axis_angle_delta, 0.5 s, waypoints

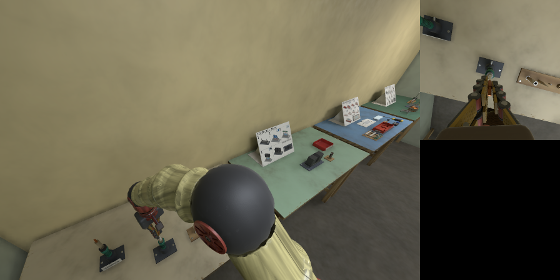R 421 332 211, 0 0 -100, 57 -82 0, 7. Base. Camera 62 176 933, 80 -18 -57, -22 -98 0

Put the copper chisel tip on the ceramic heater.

position: 0.0 0.0 -1.9; rotation: 0.72 0.69 0.06 0.1; gripper: 0.0
base: 0.0 0.0 0.0
